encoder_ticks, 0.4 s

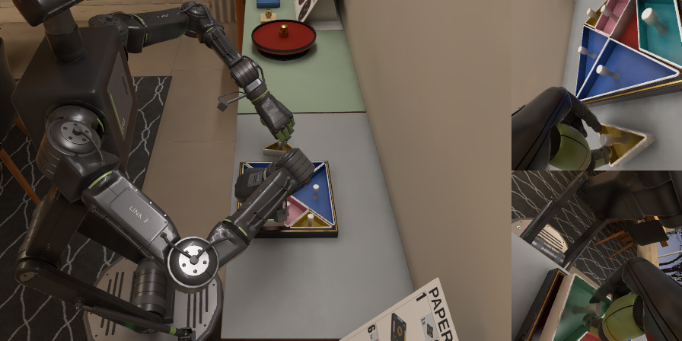R joints 57 39 -60 94 106 -100 -118, 390 -135 76, 9 30 -95, -97 26 -1, 5, tips 15 32 124, 16 58 126, 7 45 63, -10 42 56, -22 41 51. L joints 71 49 -89 113 49 -47 8, 485 126 57, 28 16 -95, -48 88 0, 10, tips 15 -29 124, 15 -64 126, 6 -43 74, -10 -40 66, -21 -39 60. Torso joints 427. Base. Camera 369 -861 912, 3 71 -70, 100 -7 -3
2695,2493,1363,3118,3254,911,706,5,15,32,124,16,58,126,7,45,63,-10,42,56,-22,41,51,2854,2611,1033,3336,2606,1510,2139,10,15,-29,124,15,-64,126,6,-43,74,-10,-40,66,-21,-39,60,427,0,0,2048

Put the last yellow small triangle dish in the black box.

2682,2492,1358,3109,3240,920,690,0,16,40,122,17,49,123,7,45,63,-10,42,56,-22,41,51,2829,2605,1029,3323,2577,1527,2145,0,15,-33,124,16,-56,126,6,-43,74,-10,-40,66,-21,-39,59,427,0,0,2048
